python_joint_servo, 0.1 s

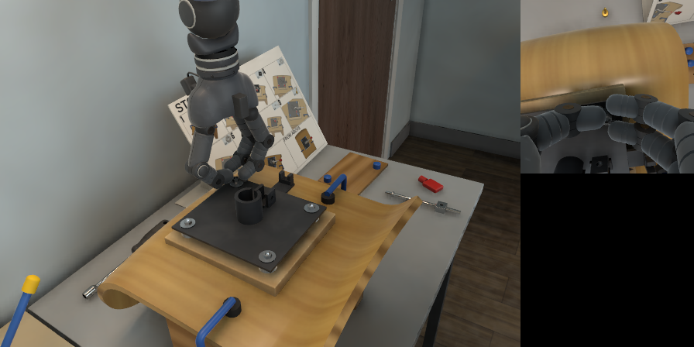R joints 2 129 -20 115 -59 28 -91, 492 -701 235, -2 0 -100, -90 -44 2, 1, tips 0 -13 159, 15 8 159, -15 12 161. Torso joints 600. Base. Camera 601 -107 625, -21 -81 -54, -95 29 -7
arm.servo_j([0.036, 2.249, -0.346, 2.004, -1.027, 0.490, -1.594])
arm.gripper.move(0.001)
arm.move_thumb(0.000, -0.013, 0.159)
arm.move_index(0.015, 0.008, 0.159)
arm.move_middle(-0.015, 0.012, 0.161)
torso.move(0.600)
base.move(0.000, 0.000, 0.000)

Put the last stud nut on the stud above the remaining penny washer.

arm.servo_j([0.077, 2.203, -0.337, 2.003, -1.087, 0.473, -1.175])
arm.gripper.move(0.000)
arm.move_thumb(0.000, -0.011, 0.157)
arm.move_middle(-0.015, 0.006, 0.158)
